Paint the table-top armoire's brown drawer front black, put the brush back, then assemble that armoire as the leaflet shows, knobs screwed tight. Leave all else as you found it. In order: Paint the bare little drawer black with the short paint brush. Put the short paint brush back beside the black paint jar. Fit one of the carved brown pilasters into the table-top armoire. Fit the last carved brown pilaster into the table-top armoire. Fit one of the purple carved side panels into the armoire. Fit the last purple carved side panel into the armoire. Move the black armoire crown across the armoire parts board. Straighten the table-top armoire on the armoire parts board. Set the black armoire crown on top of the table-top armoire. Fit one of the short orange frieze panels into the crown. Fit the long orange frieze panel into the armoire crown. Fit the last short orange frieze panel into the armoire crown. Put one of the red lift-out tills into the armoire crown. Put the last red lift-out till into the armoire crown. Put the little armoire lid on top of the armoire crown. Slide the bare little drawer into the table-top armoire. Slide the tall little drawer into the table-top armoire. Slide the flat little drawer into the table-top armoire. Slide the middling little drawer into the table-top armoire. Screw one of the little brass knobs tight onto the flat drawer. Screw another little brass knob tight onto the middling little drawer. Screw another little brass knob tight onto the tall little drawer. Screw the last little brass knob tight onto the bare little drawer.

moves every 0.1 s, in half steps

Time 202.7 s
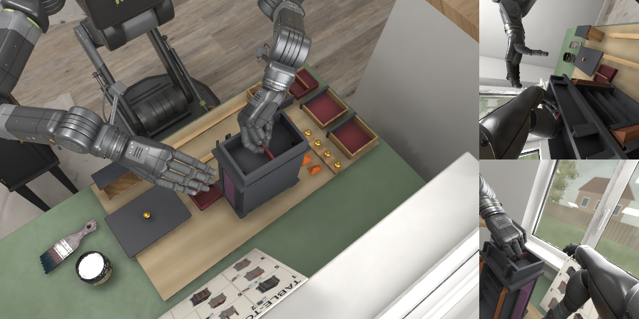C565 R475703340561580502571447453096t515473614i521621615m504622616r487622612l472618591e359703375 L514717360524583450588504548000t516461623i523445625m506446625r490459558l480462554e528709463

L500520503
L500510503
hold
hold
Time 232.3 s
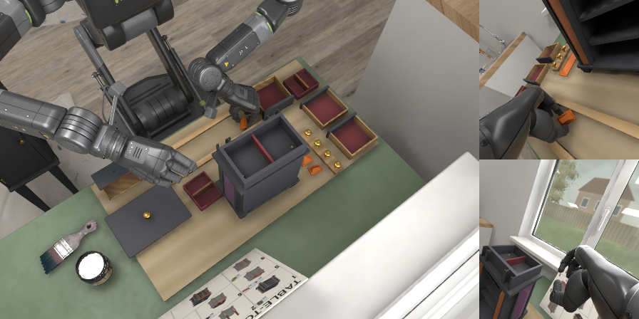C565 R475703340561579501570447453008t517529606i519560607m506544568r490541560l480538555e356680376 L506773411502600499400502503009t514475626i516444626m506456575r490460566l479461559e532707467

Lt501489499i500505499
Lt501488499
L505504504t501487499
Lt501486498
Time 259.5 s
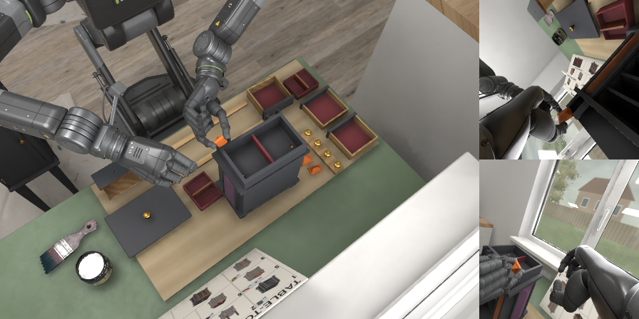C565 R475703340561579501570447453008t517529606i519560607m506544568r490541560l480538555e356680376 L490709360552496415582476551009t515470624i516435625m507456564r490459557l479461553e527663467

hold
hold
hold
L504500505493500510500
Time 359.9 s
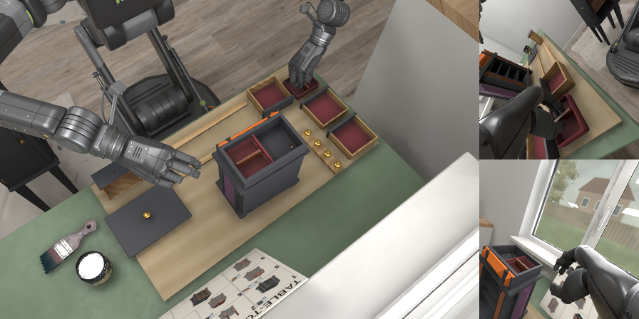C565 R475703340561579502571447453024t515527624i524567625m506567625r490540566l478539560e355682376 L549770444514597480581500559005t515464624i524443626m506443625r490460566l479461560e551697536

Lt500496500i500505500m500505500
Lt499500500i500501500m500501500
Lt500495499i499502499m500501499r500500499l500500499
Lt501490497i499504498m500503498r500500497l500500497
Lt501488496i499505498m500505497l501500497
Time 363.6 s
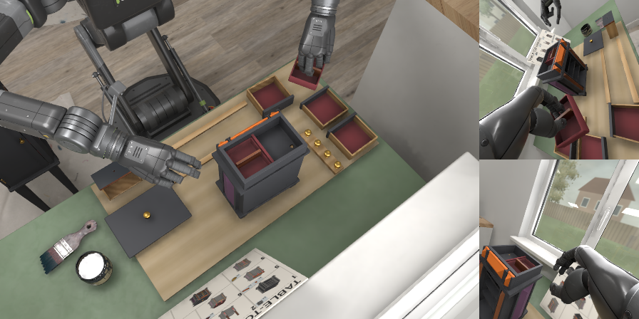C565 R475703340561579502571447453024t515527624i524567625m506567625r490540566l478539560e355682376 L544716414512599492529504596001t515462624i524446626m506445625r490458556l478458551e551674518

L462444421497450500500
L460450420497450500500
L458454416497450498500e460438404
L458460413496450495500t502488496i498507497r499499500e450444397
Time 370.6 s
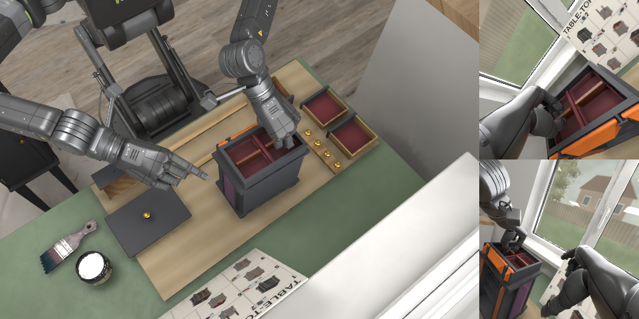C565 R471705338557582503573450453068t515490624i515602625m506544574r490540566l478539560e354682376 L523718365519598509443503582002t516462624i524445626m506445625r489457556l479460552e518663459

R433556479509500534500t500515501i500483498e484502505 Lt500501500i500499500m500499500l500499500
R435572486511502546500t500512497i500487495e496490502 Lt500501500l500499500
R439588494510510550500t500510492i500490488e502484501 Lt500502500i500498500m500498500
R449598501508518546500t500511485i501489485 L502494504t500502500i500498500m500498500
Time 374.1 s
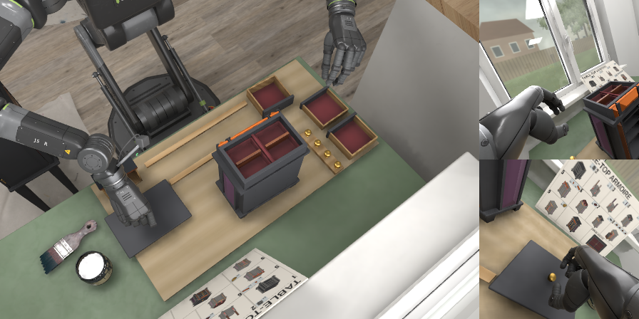C565 R441766336499600501560501420018t517524606i517570607m506544574r490540566l479539560e355688376 L553703398481579442475553581024t515473624i524434626m506433626r491460566l479461560e553684523

R502540501
R502534501
R499528502
R498522503 L498498503
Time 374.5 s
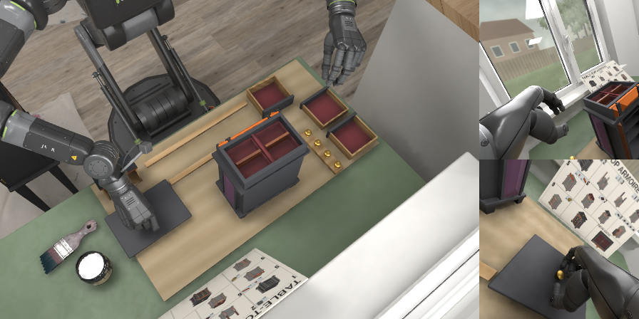C565 R441773336499600501560501420018t517524606i517570607m506544574r490540566l479539560e357691375 L553703397481579442475553581024t515473624i524434626m506433626r491460566l479461560e553684523

R498514503
hold
hold
Rt500502500i500498500
Rt501505500i501495500
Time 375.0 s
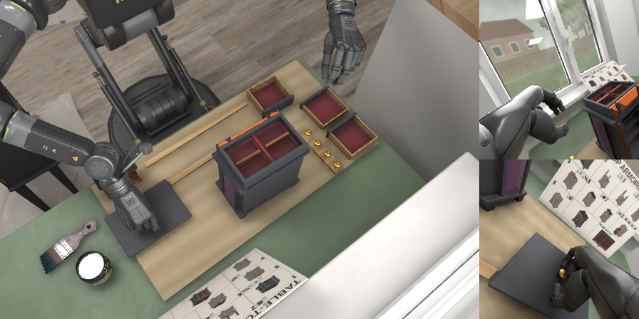C565 R441775336500600501560501420017t517524606i517569607m506543574r490540566l479539560e357692375 L553703398481579442475553581024t515473624i524434626m506433626r491460566l479461560e553684523

hold
Ri501495500
Ri500495500
Rt500501500
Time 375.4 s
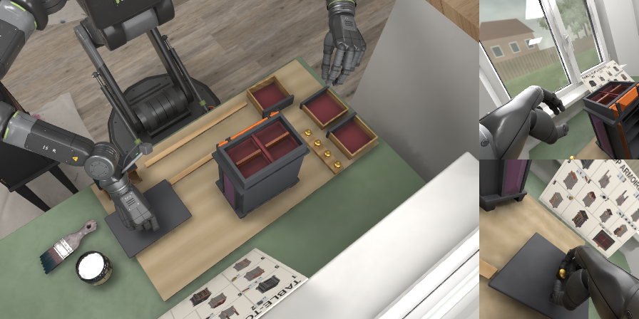C565 R441775336500600501560501420010t517529606i518563608m506543574r490540566l479539560e357692375 L553703398481579442475553581024t515473624i524434626m506433626r491460566l479461560e553684523

Rt500502500i500495500
Rt500503500i500501500
Rt500504500i500501500
Rt500504500
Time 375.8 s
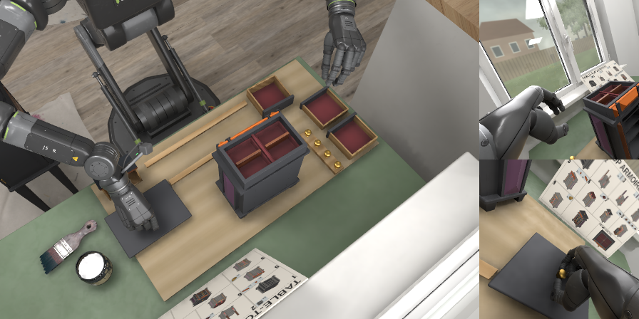C565 R441775336500600501560501420006t517532606i518563608m506543574r490540566l479539560e357692375 L553703398481579442475553581024t515473624i524434626m506433626r491460566l479461560e553684523

hold
Rt500499500i500499500
Rt500501499i500496499m500500499r500500499l500500499
Rt501504497i501494497m500500497r500500497l501500497
Rt501507497i501493497
Rt501505498i501495498m500500497r500500497
Rt500503499i500497499m500500497r500500497l501500498
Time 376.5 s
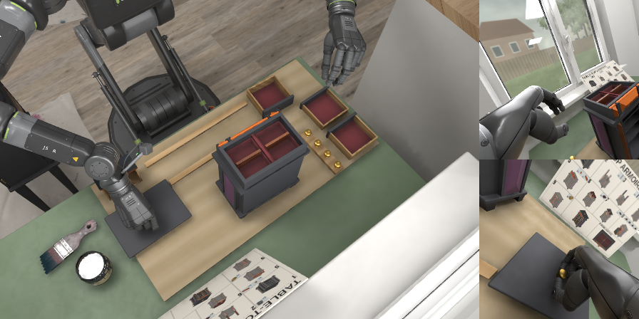C565 R441775336500600501560501420004t518534606i518561607m506544571r490540563l479539557e357692375 L553703398481579442475553581024t515473624i524434626m506433626r491460566l479461560e553684523

Rt500502500i500498500m500500497l500500498
Rm500500497r500500497l500500498
Rt500502499m500500497l500500498
Rr500501498l500501498
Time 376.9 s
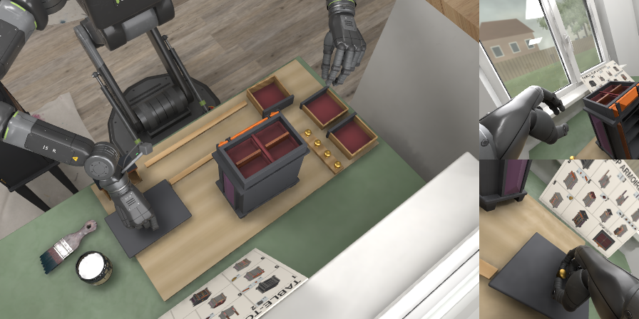C565 R441775336500600501560501420004t517533606i518562608m506544567r490540560l479539554e357692375 L553703398481579442475553581024t515473624i524434626m506433626r491460566l479461560e553684523

hold
hold
Rm500501499l501499500
hold
hold
Rl501499501
hold
Rl501499501
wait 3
R500488500
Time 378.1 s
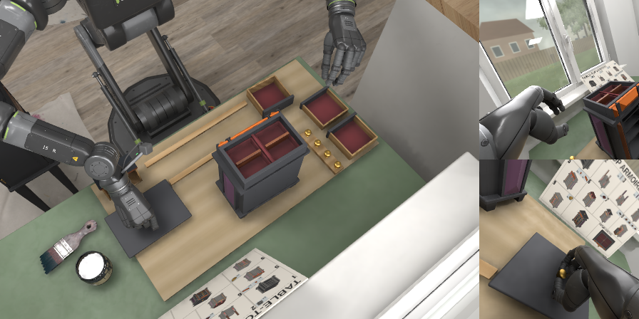C565 R441775336500600501560501420005t517533606i518562608m506545565r490541559l480538554e357692375 L553703398481579442475553581024t515473624i524434626m506433626r491460566l479461560e553684523

R499478502e500486500
R500474500l499500500
R499476502
R499482502
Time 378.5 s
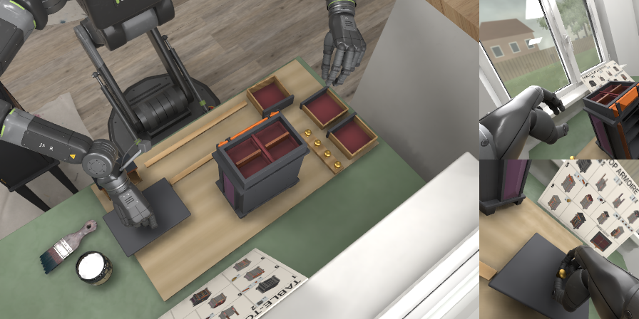C565 R441771336499600501560501420005t517533606i518562608m506545565r490541559l479538554e357690375 L553703398481579442475553581024t515473624i524434626m506433626r491460566l479461560e553684523

hold
hold
hold
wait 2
R500480503
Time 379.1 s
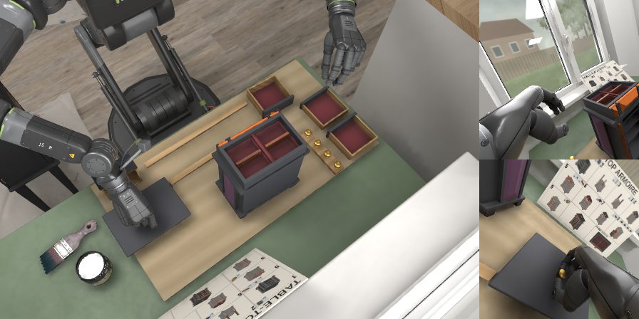C565 R441770336499600501560501420005t517533606i518562608m506545565r490541559l479538554e356690375 L553703398481579442475553581024t515473624i524434626m506433626r491460566l479461560e553684523

R500460503
R502442501
R502436504
R505426506e498470503
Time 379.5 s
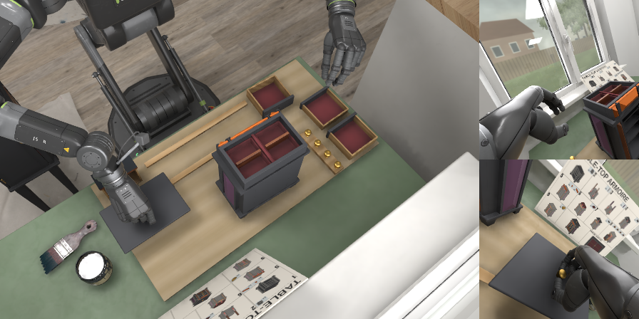C565 R441761336500600501560501420005t517533606i518562608m506545565r490541559l479538554e354686376 L553703398481579442475553581024t515473624i524434626m506433626r491460566l479461560e553684523

R510420507500502500500e500466503
R514418508e503470502
R514418508497502500500e504470501
R517418508e510466503
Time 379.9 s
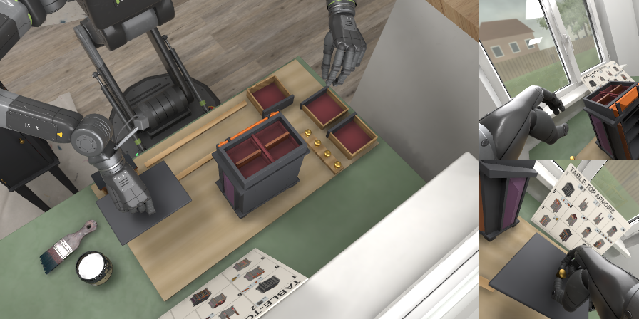C565 R444744337500600500559500419005t517533606i518562608m506545565r490541559l479538554e354680377 L553703398481579442475553581024t515473624i524434626m506433626r491460566l479461560e553684523

R520420510497502500500
R523422510
R527422511497502500500
R530424510497504500500
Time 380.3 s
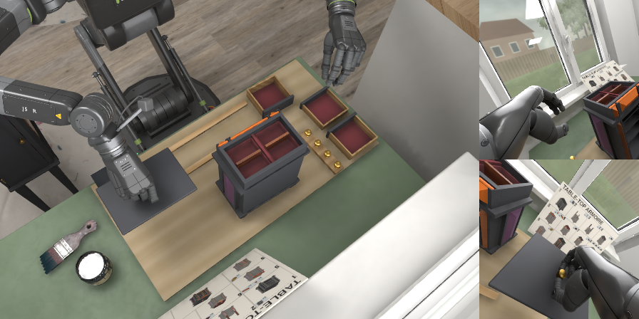C565 R449728339499600498558499418005t517533606i518562608m506545565r490541559l479538554e357673377 L553703398481579442475553581024t515473624i524434626m506433626r491460566l479461560e553684523

R533424510497504500500
R538428509497502500500e540464500
R544432511496502499500e544464501
R550436513496502499500e550462503
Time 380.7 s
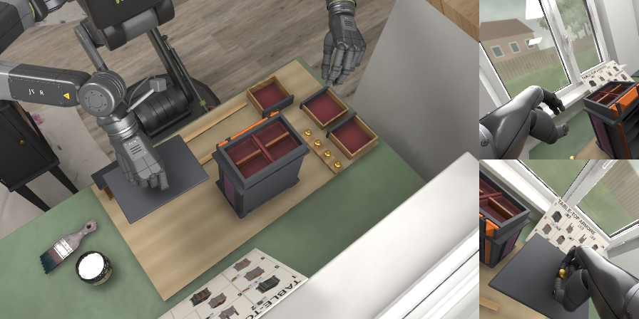C565 R457714340499600496556497417005t517533606i518562608m506545565r490541559l479538554e365666377 L553703398481579442475553581024t515473624i524434626m506433626r491460566l479461560e553684523

R554442515496502499500
R561448516496502499500
R564458518496502499500
R568466519494500498500
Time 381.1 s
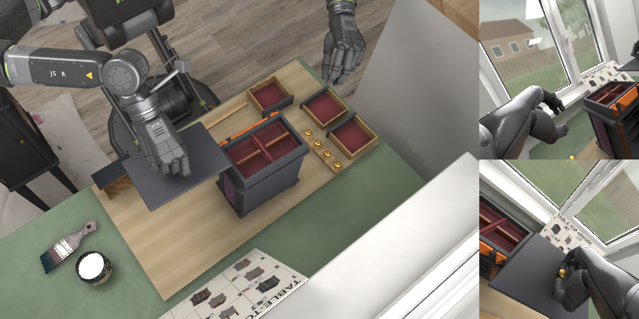C565 R470704343499600493555495417005t517533606i518562608m506545565r490541559l479538554e378660377 L553703398481579442475553581024t515473624i524434626m506433626r491460566l479461560e553684523

R570472520494500498500
R572478524496500499500e573482513
R572484524496500499500e575482517
R572488527496500499500
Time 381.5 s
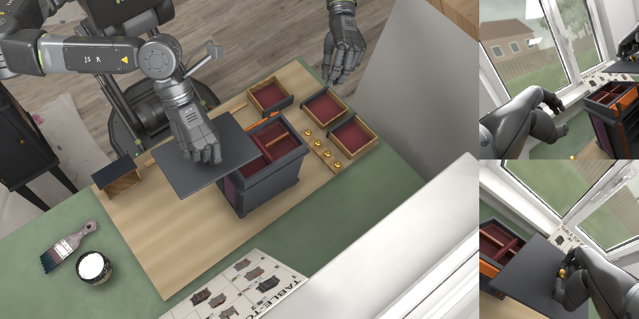C565 R486699347500599490555492417005t517533606i518562608m506545565r490541559l479538554e392657380 L553703398481579442475553581024t515473624i524434626m506433626r491460566l479461560e553684523

R572494527496500499500
R571500526
R571504529497498498500
R570506530e571504526
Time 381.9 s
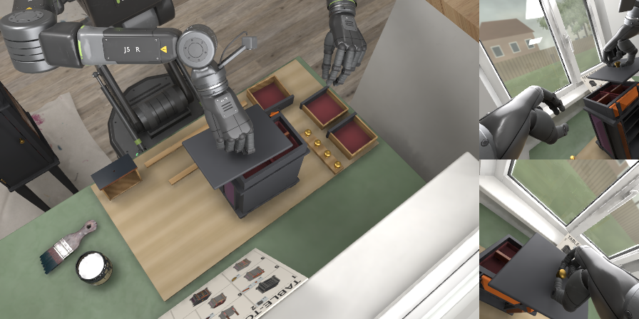C565 R502700353500599488555490417005t517533606i518562608m506545565r490541559l479538554e408657384 L553703398481579442475553581024t515473624i524434626m506433626r491460566l479461560e553684523

R565512529496500499500
R553518525
R538524519
R517526508
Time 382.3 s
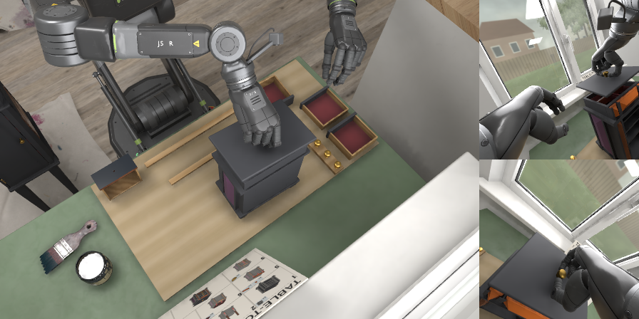C565 R514704358500599486555488417005t517533606i518562608m506545565r490541559l479538554e420659388 L553703398481579442475553581024t515473624i524434626m506433626r491460566l479461560e553684523

R503524502
R496514499
hold
hold
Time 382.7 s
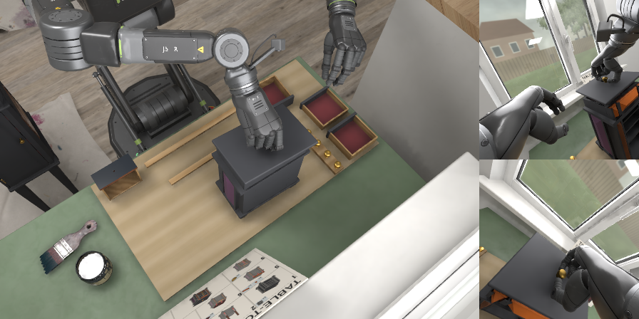C565 R515708358500599486555488417005t517533606i518562608m506545565r490541559l479538554e421661388 L553703398481579442475553581024t515473624i524434626m506433626r491460566l479461560e553684523

hold
hold
hold
hold
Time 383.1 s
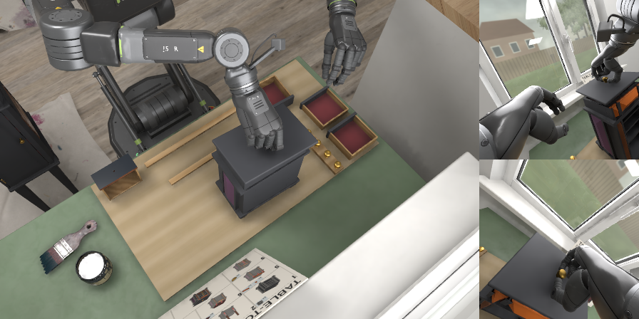C565 R515708358500599486555488417005t517533606i518562608m506545565r490541559l479538554e421661388 L553703398481579442475553581024t515473624i524434626m506433626r491460566l479461560e553684523

hold
R494496501
hold
hold
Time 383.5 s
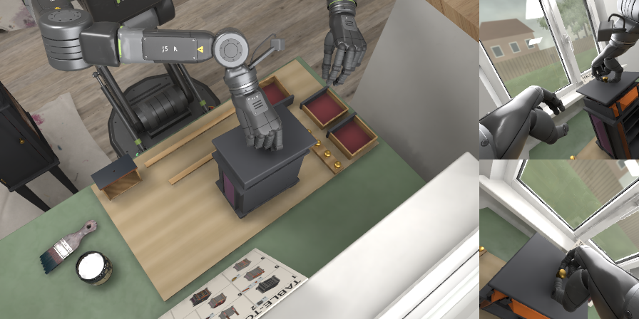C565 R514708358500599486555488417005t517533606i518562608m506545565r490541559l479538554e420661388 L553703398481579442475553581024t515473624i524434626m506433626r491460566l479461560e553684523

hold
R496504499
R494512501502498501500
R494516501
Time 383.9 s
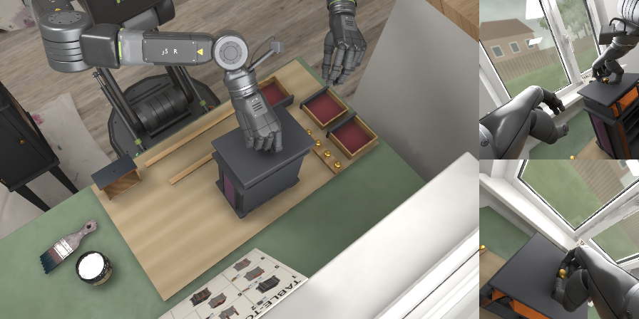C565 R514710358500599486556489418005t517533606i518562608m506545565r490541559l479538554e420662387 L553703398481579442475553581024t515473624i524434626m506433626r491460566l479461560e553684523

R494514501
R496508505
R497500510502500501500
R499496514
